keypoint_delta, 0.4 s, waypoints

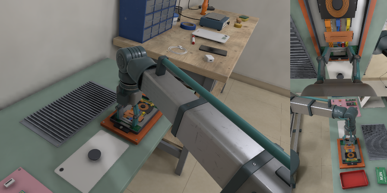R -13 477 521, 0 100 0, 86 0 -51, 51. Camera 509, 6 58 81, 99 -10 0

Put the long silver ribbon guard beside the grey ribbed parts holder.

R500501500508500495492500505
